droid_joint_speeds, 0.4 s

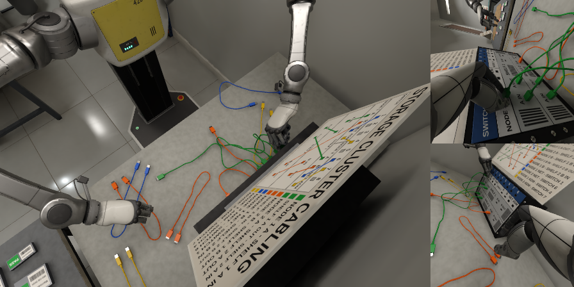R joints 89 87 -123 103 10 20 76, 620 -351 193, 13 22 -97, 66 71 25, 14, tips 15 29 134, 17 72 136, 7 47 80, -11 44 71. L joints 88 60 -108 90 -4 9 48, 757 137 223, 65 -8 -75, 4 100 -8, 6, tips 16 -36 134, 16 -68 136, 7 -49 68, -11 -47 60. Torso joints 696. Base. Camera 830 -220 941, -29 24 -93, 65 76 -1

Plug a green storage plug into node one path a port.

[0.00, 0.00, 0.00, 0.00, 0.00, 0.00, 0.00, 0.86, 0.000, 0.000, 0.000, 0.000, 0.000, 0.000, 0.000, 0.000, 0.000, 0.000, 0.000, 0.000, 0.00, 0.00, 0.00, 0.00, 0.00, 0.00, 0.00, 0.85, -0.003, 0.018, -0.001, -0.001, -0.009, 0.002, 0.000, 0.004, 0.021, 0.000, 0.004, 0.017, 0.000, 0.000, 0.000, 0.000]
